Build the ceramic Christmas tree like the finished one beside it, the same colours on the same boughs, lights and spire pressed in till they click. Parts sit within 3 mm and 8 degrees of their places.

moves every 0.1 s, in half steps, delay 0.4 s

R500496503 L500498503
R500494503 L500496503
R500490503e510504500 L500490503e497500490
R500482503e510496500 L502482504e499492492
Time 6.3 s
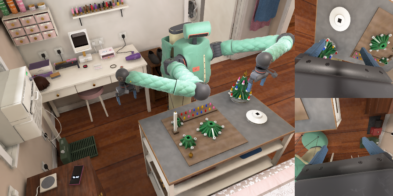C541 R448741524500600500412500453110e567711505 L662731522500600500412500453110e744696616

R500474503e510488500 L502472504e499484492
R501466506e510482500 L502468504e499478492
R500460503e510474500 L500460503e497470490
R500454503e510468500 L500454503e497464490
R500448503e510464500 L500448503e497460490
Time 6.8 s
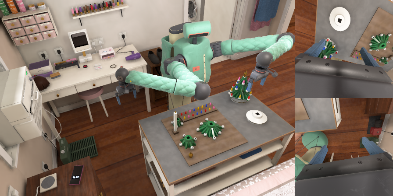C541 R448739524500600500412500453110e567709505 L662729522500600500412500453110e744694616

R500440503e510458500 L500442503e496458492
R500438503e509458502 L499440504e494458491
R500446503e510464500 L499446504e494462491
R500454503e510468500 L500454503e497464490
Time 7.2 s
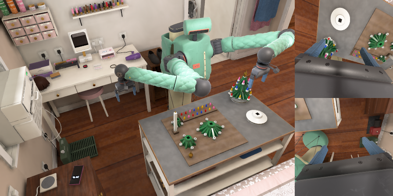C541 R448733524500600500412500453110e567702505 L663723522500600500412500453110e744687616

R500456503e510468500 L502456501e497464490
R502452504e510466500 L502454501e497464490
R502450504e510466500 L502452504e497464490
R500452503e510466500 L501452506e497464490
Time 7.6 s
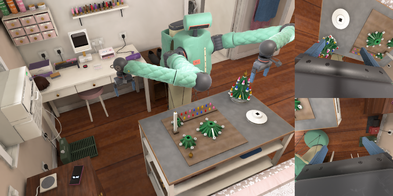C541 R448720524500600500412500453110e567691505 L662711522500600500412500453110e744677616

R500452503e510468500 L499452504e497462490
R499454504e510468500 L500454503e497464490
R500450503e510466500 L500452503e497462490
R500454503e512468501 L502454504e497464490
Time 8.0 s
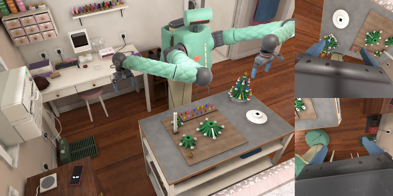C541 R448713524500600500412500453110e567682505 L662703522500600500412500453110e744668616

R502454504e513470500 L500454503e497466490
R502452504e512466501 L500452503e497464490
R500452503e510466500 L500452503e497464490
R500454503e510468500 L502454504e497464490
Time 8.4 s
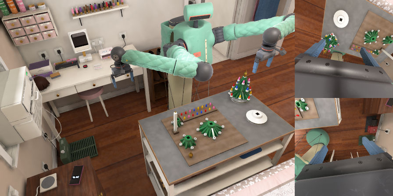C541 R448702524500600500412500453110e567673505 L662692522500600500412500453110e744659616

R499454504e511470498 L502456504e497464490
R501452506e513468500 L499454504e497464490
R502454504e513468500 L499454504e496464489
R500452503e513468500 L500452503e496464489
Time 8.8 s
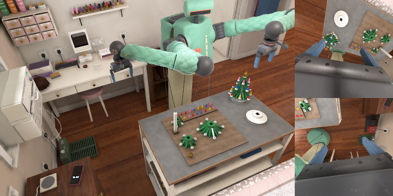C541 R448693524500600500412500453110e567664505 L662683522500600500412500453110e744650616

R500450503e510466500 L502452504e497464490
R500450503e510466500 L502452504e497464490
R500450503e513466500 L502452504e497462490
R502448504e513466500 L500448503e496460489
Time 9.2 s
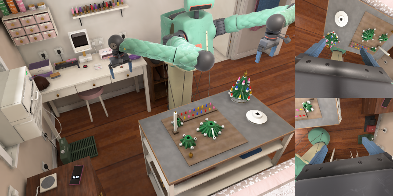C541 R448684524500600500412500453110e567655505 L662674522500600500412500453110e744640616

R501452506e513468500 L499452504e496462489
R499452504e512468501 L499452504e496464489
R500456503e512470501 L502456504e497468490
R500456503e513472500 L502458504e496468489
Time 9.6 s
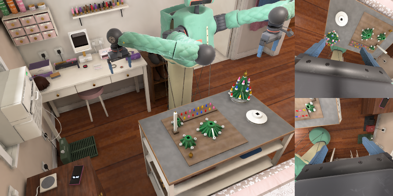C541 R448676524500600500412500453110e567646505 L663666522500600500412500453110e744631616

R502454504e513470500 L502456504e496466489
R501454506e513470500 L500456503e496466489
R501458506e513472500 L499458504e497468488
R500458503e513472500 L499458504e497468488
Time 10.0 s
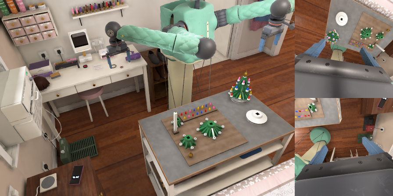C541 R448666524500600500412500453110e567637505 L662656522500600500412500453110e744622616

R500462503e514474498 L502462504e498468489
R500470503e514480498 L502470504e498474489
R502476504e513488500 L502476504e497484490
R502484504 L499486504e496496489
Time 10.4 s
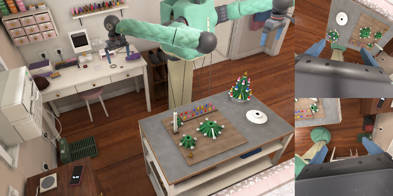C541 R448657524500600500412500453110e567628505 L662648522500600500412500453110e744614616

hold
hold
L502496504
hold
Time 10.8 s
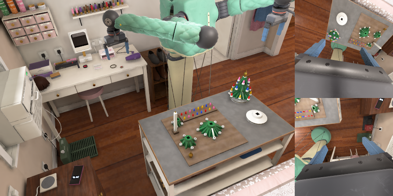C541 R448652524500600500412500453110e567621505 L662642522500600500412500453110e745606616

hold
hold
B500497500
B499492500
B498486500
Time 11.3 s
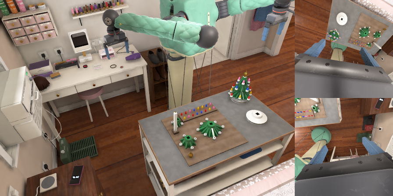C541 R448651524500600500412500453110e567621505 L662641522500600500412500453110e745606616

B497481500
B497475500
B496470500
R496498502 B496465500
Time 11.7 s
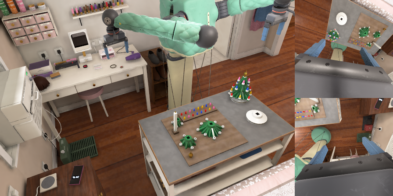C541 R447650523500600500412500453110e565621504 L661641521500600500412500453110e743606615

B495460499
B495456499
B494452499
B494450500
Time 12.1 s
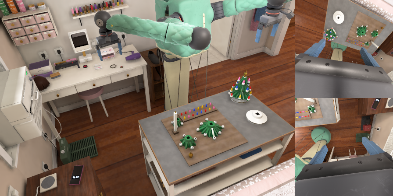C541 R438651520500600500412500453110e556621501 L652641518500600500412500453110e734606612

B493447500
B493445499
B493444499
B493443499
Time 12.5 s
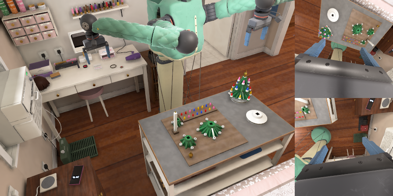C541 R418651513500600500412500453110e539621494 L633641510500600500412500453110e717606605

B492441500
B493443500
B493443499
B493446499
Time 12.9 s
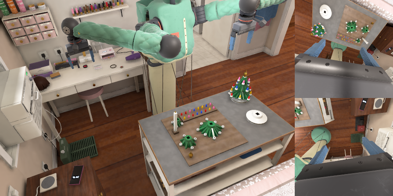C541 R396651505500600500412500453110e518621487 L611641502500600500412500453110e697606597

B493446499
B494450500
B494452499
B494457500
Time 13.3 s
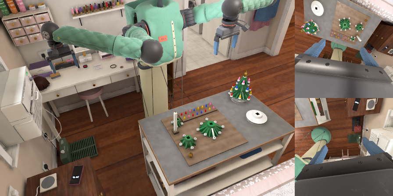C541 R374651497500600500411500454110e496621478 L589641493500600500412500453110e674606589

B495461500
B496465500
B496469499
B497474500
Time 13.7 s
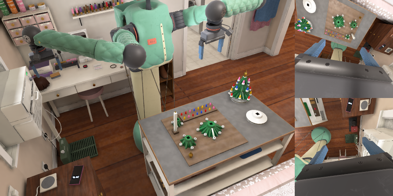C541 R357651490500600500411500454110e476621471 L571641487500600500412500453110e654606581

B498480500
B498486500
B499491500
hold
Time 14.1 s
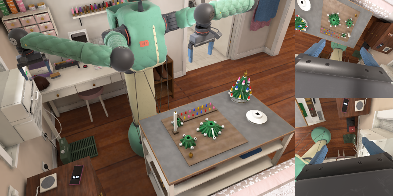C541 R341651485500600500411500454110e462621466 L556641481500600500412500453110e640606576

hold
hold
hold
hold
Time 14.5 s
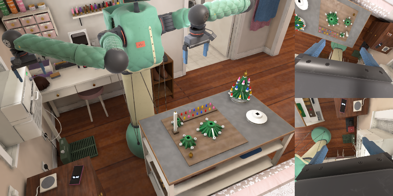C541 R336651483500600500411500454110e456621463 L551641479500600500412500453110e634606574

L491522506500500500460
R500498503 L487552510500502500460
L484584515500502500460
L480600517500504500460e507550480
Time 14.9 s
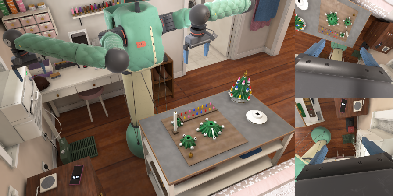C541 R337650483500600500411500454110e456621463 L552641479500600500412500453110e634606573

R504494505 L476610519500504500460e504552478
L474606518499504502474e502554477
L471610519499504502500e501558476
L471606519500504500500
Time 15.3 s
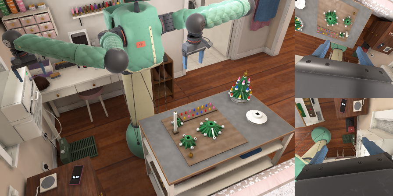C541 R336651482500600500411500454110e456621463 L548654481500600500411501454074e635611572

L471610519500504500500
L472608517500504500500
L475608517500504500500e495560474
R502496504 L477608518499504502500e490560473
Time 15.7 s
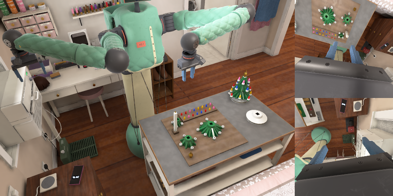C541 R337651483500600500411500454110e456621463 L543677484500600500410500457040e637620569

L477606518499504502500e492560477
L474608518500504500500
L472610517498504499500
L472606517498504499500
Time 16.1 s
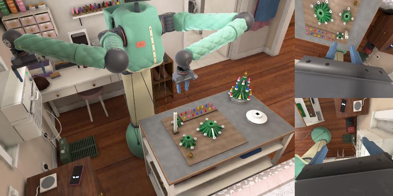C541 R337651482500600500411500454110e456621463 L538697486500600501409501460040e636632564

L475598517499504502500e483560475
Re513512500 L479584514499504502500
L484562511
L492542511
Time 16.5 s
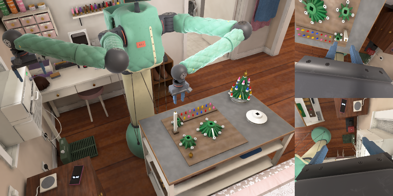C541 R337651482500600500411500454110e456621463 L532723489501600500407501462040e634643560

L498508503e492504491
L499504504e493500492
Le495502494
hold
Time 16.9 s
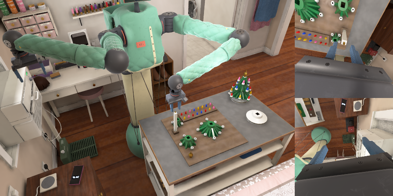C541 R337651483500600500411500454110e456621463 L527740492500600500407500464040e632655557

L500498503
L502516504
L502536504
L502552504
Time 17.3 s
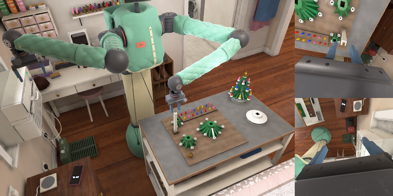C541 R337651483500600500411500454110e456621463 L527741492500600500407500464040e632654556

L500556503
L500548503
L500532503
L500520503
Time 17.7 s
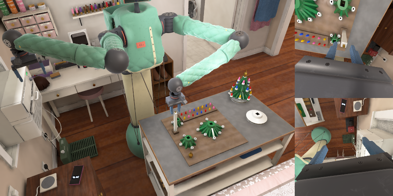C541 R337651483500600500411500454110e456621463 L527744492500600500407500464040e631657556

L500510503
hold
hold
L500498503500500500460
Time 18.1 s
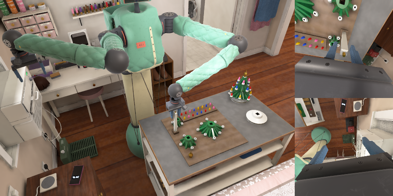C541 R337651482500600500411500454110e456621463 L527754492500600500407500464040e631663555

hold
hold
hold
hold
hold
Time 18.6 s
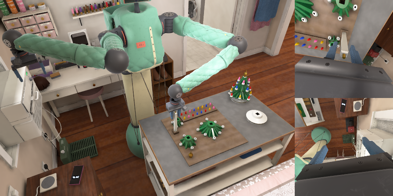C541 R337651483500600500411500454110e456621463 L527756492500600500407500464040e630664555

L500494503
L500478503
L503458502e500474497
L509438504e505466504
L522430507e514466515
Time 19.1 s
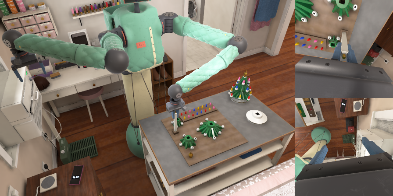C541 R337651482500600500411500454110e456621463 L527756492500600500407500464017e630664555

L553434512e531466535
L585452516500500500500
L606472519
L611480518
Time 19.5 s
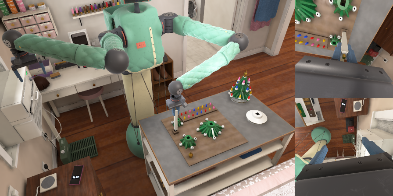C541 R337651482500600500411500454110e456621463 L528747492500600500407500465017e631659556

L613494519e548494573
L610498519
L611496518
L611500522
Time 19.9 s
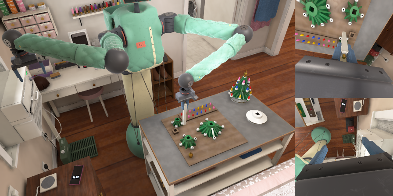C541 R337650483500600500411500454110e456621463 L546739495500600500406500465017e641653568

L610496519e534498572
L613496519e529498569
L610496519500498500500e523498562
L612496521
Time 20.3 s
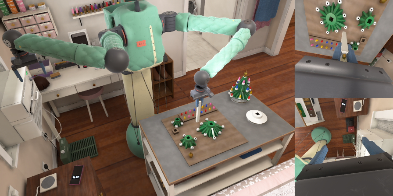C541 R337651483500600500411500454110e455620463 L568739498500600500406500465017e652652585

L613494519
L612498521
L611496518e513504552
L610496519e511500548
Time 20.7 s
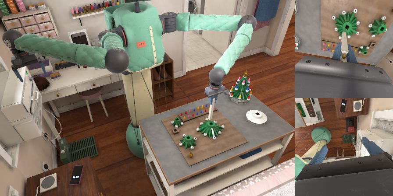C541 R337651483500600500411500454110e455621463 L591739502500600500407500464017e659651602

L610496519e509498542
L611496518
L610500519
L610500519
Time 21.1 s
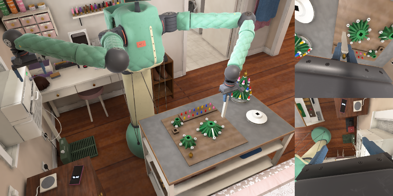C541 R337651483500600500411500454110e455621463 L614739505499600500407499464017e663651617

L611498518500498497500
L610500517e500504513
L607504517e501504508
L606506519e499504504
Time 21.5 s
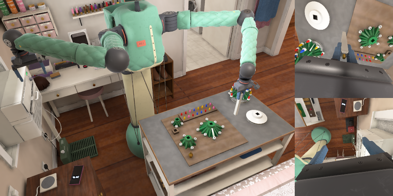C541 R337651483500600500411500454110e456620463 L637739509499600500407500464017e665651628

L598506518
L584504515
L559502511
L534502508
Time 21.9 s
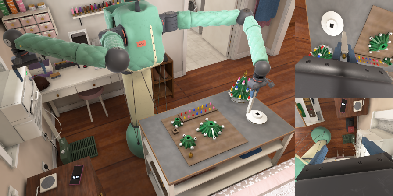C541 R337650483500600500411500454110e456621463 L660740512500600500407500463017e666652635

L515498504
hold
L497494500
hold
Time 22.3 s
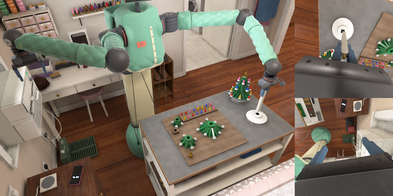C541 R337650483500600500411500454110e455621463 L676742515500600500407500463017e666653638

hold
hold
L496494502
L494492501
hold
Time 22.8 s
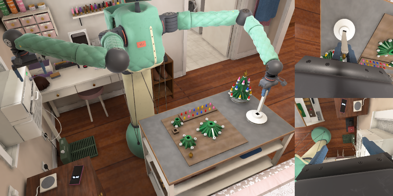C541 R337650483500600500411500454110e455621463 L678742515501600500407500463017e666654638

L494494501
hold
hold
L497510500500498500500
L497522500
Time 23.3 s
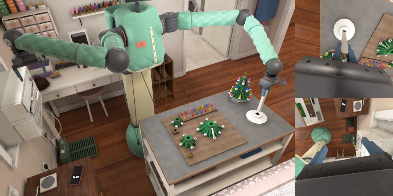C541 R337650483500600500411500454110e455621463 L677742515500600500407500463017e666653638

L496526502
L496520502499500502500e498506479
L496516502
L499514502
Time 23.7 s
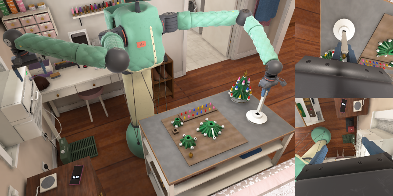C541 R337650483500600500411500454110e455621463 L677743515500600500407500462017e666654638

L498518503
L497520500
L497518500
L497514500
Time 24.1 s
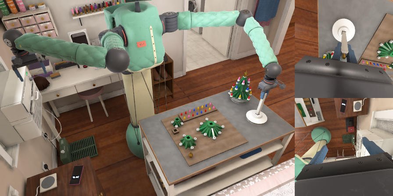C541 R337650483500600500411500454110e456621463 L677748515499600500407499462017e666655637

L496508502
L496502502
hold
hold
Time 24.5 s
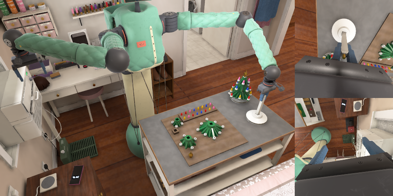C541 R337650483500600500411500454110e455621463 L677752515500600500407499462017e666657636

hold
L497498500
L497498500500500500523
hold
hold
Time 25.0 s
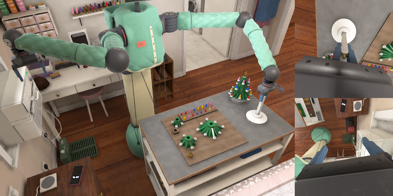C541 R337650483500600500411500454110e455621463 L677754515500600499407500462017e666657636

hold
L497492500
L497474500
L496450502
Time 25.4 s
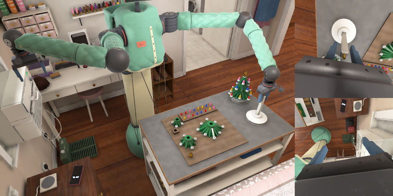C541 R337650483500600500411500454110e456621463 L677754515500600500407499462040e666657636

L492422504e502476494
L481408506501500498484e500470497
L452422511e500478500
L422458517e500490500
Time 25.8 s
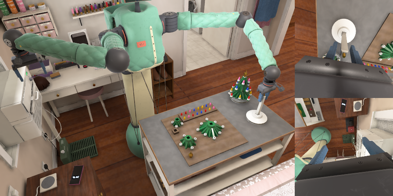C541 R337650483500600500411500454110e455621463 L677751515500600499407499462040e666657636

L406502522
L403532523
L405552524
L402556522
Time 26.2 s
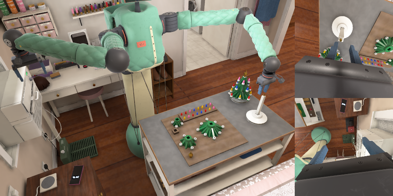C541 R337650483500600500411500454110e455621463 L671737517500600500407500462026e666651640

L406554522e499518477
L402558524e499516472
L403554523
L404552521
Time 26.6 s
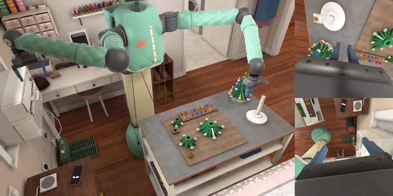C541 R337650483500600500411500454110e456621463 L654742521501600500407501462024e667653643

L404554521
L405556524
L405556524e495526454
L406556522
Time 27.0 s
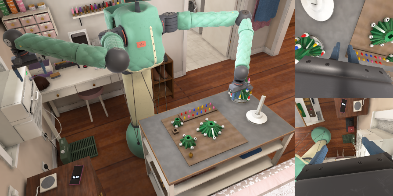C541 R337650483500600500411500454110e456621463 L635754525501600500407501462024e666656641

L407554521
L408554524
L414548521
L427540518e489532452
